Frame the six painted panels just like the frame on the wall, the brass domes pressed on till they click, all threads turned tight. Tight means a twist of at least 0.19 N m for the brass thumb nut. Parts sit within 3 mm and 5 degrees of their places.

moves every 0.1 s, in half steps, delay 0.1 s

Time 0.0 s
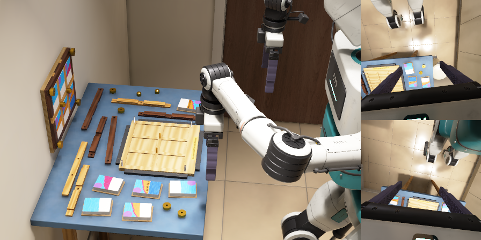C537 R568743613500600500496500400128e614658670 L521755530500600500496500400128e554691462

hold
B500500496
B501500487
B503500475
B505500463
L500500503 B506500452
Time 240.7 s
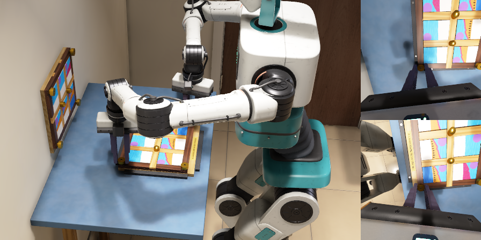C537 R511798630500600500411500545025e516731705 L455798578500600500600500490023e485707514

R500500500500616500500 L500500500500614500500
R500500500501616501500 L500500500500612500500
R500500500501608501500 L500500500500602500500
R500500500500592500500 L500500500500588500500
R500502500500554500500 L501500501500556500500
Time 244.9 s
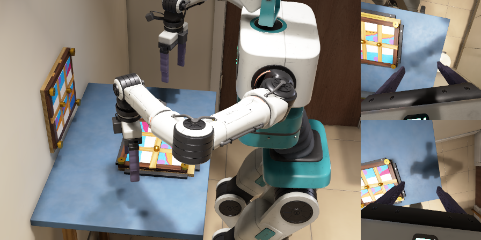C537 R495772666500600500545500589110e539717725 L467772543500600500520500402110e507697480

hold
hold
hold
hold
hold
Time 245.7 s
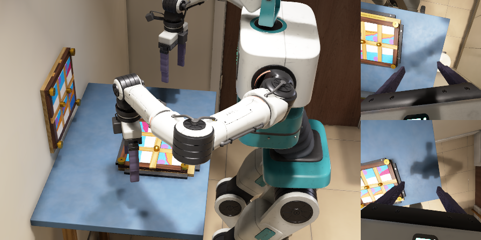C537 R495772666500600500545500589110e539717725 L467772543500600500520500402110e507697480

done
